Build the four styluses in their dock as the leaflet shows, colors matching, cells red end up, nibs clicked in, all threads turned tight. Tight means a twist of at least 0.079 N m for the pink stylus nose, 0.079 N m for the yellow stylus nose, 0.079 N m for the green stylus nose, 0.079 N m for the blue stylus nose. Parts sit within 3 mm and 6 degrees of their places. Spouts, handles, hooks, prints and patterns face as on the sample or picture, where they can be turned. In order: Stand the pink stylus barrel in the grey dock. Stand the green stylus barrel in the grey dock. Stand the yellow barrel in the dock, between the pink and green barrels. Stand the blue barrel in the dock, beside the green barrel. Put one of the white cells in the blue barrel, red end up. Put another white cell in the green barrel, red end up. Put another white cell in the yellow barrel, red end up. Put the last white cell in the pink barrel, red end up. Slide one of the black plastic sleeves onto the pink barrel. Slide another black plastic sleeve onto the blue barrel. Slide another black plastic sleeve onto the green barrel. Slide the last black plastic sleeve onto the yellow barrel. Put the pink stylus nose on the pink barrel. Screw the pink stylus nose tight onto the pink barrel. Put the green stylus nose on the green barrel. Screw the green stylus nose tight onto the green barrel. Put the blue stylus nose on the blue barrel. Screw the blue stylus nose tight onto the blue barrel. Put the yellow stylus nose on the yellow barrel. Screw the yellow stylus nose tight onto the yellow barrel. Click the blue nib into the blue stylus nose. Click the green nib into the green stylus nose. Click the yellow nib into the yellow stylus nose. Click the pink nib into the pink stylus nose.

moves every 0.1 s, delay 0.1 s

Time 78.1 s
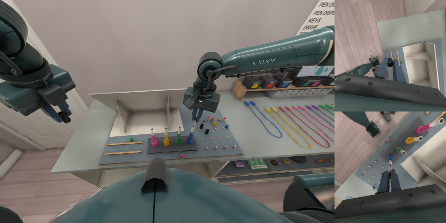C546 R529588323501600501410500543007e596511300 L425560301475596508534501594016e376510256 E496546

hold
R499503500
R499506500
R500506501
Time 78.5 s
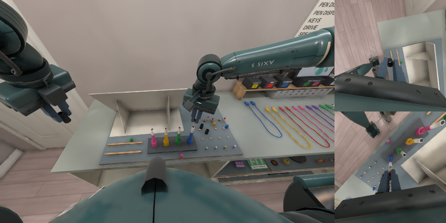C546 R528589323501600500410500543007e596511300 L425560301475596508534501594016e376510256 E496546

R500505501
R500505500
R500506500
R500508500
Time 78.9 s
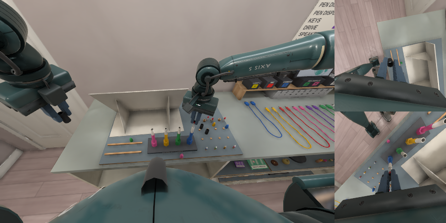C546 R528592323501600500410501543007e596513301 L425560301475596508534501594016e376510256 E496546

R500510500
R501512499
R501512499
R500510500e498501502
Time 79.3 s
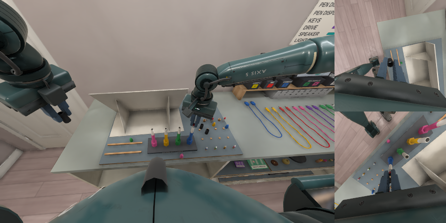C546 R529596323501600500410501543007e595514302 L425560301475596508534501594016e376510256 E496546

R499508501
R500504501
hold
hold
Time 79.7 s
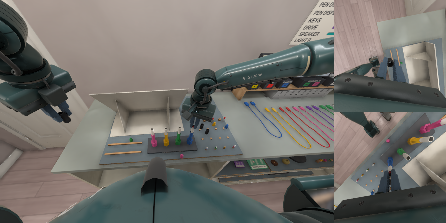C546 R528599323501600500410501543007e594515303 L425560301475596508534501594016e376510256 E496546

hold
R500500500500500500513
hold
hold
hold
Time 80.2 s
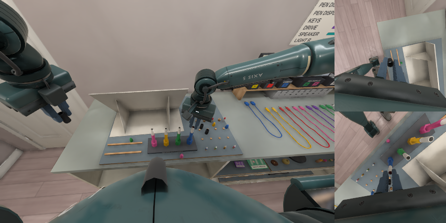C546 R528599323501600500410501543015e594515303 L425560301475596508534501594016e376510256 E496546

R503499503500498500500
R507496509500495500500
R514496517500491500500
R521499524500486500500
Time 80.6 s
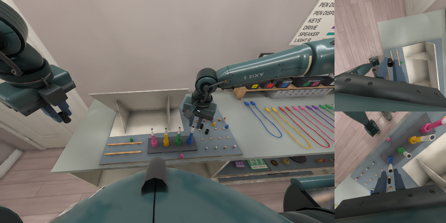C546 R530598325501600500408501540020e596515302 L425560301475596508534501594016e376510256 E496546

R526504529500483500500
R527507530500482500500
R526509530500482500500
R526510530500482500500
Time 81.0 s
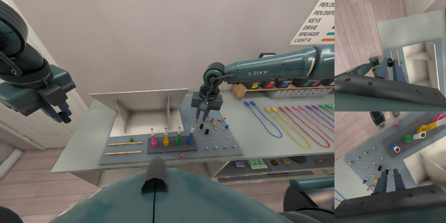C546 R541600338501600500401501515020e601520300 L425560301475596508534501594016e376510256 E496546

R526513531500482500500
R526516530501482500500
R526520530501482500500e498512504
R526525530501483500500
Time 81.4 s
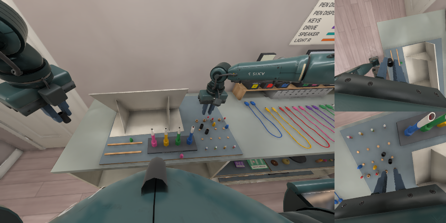C546 R551605350500600500400500491020e602525300 L425560301475596508534501594016e376510256 E496546

R521528526500485500500
R516528519500489500500
R509525512501493500500
R504519505
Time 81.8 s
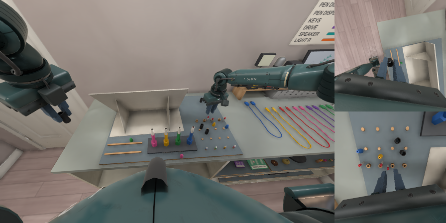C546 R561618361500600499405500469020e599534304 L425560301475596508534501594016e376510256 E496546

R502512502
R501505501500499500500
hold
hold
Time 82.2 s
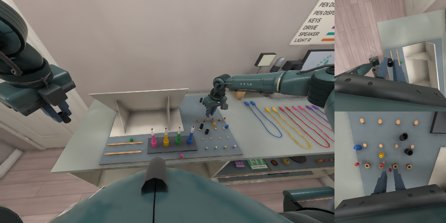C546 R562623362500600500406500467020e598536304 L425560301475596508534501594016e376510256 E496546

R500508499
R500515500
R500514500
R500508500
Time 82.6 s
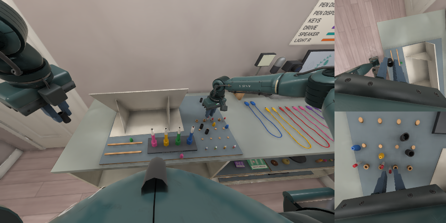C546 R562626362500600500406500467020e597538305 L425560301475596508534501594016e376510256 E496546

R500503500
R500501500
hold
R500500500500500500487
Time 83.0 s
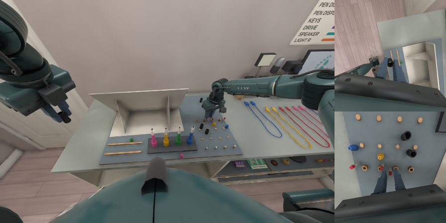C546 R562628362500600500406500466020e597538305 L425560301475596508534501594016e376510256 E496546

hold
hold
hold
hold
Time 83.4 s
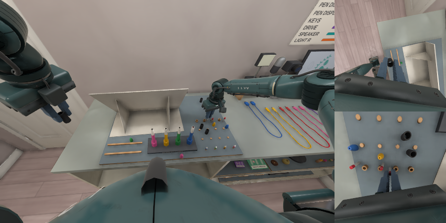C546 R562628362500600500406500466007e597538305 L425560301475596508534501594016e376510256 E496546

R500497500500500500497
R500494500
R500491500
R499488499
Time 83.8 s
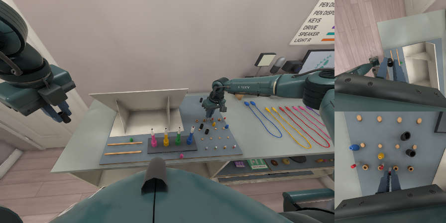C546 R562626362500600500406500466007e597538305 L425560301475596508534501594016e376510256 E496546

R497478497500499500500
R493468494500497500500
R485461488500493500500e505475494
R476460481500489500500
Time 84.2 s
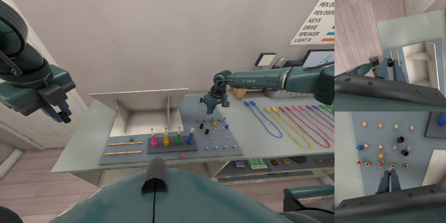C546 R560615360500600500407500463007e600533303 L425560301475596508534501594016e376510256 E496546

R470462475500486500500
R467467472500485500500
R464472470499484500500
R462476470499483500500
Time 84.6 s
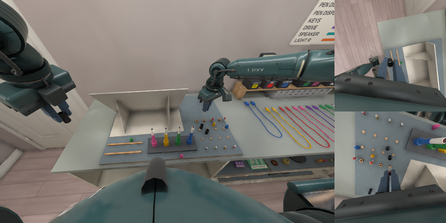C546 R547600349500600501417501445007e600523301 L425560301475596508534501594016e376510256 E496546

R461479468500482500500
R460480467500481500500
R460484467499481500500e481486507
R461487468499482500500
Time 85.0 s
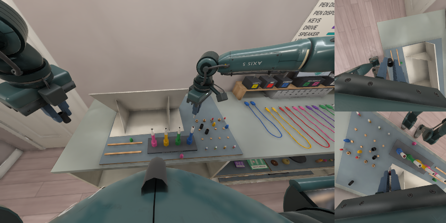C546 R530590335500600501435501424007e596518303 L425560301475596508534501594016e376510256 E496546

R465492472500484500500
R472496477500487500500
R480501484499491501500
R488504490499494501500
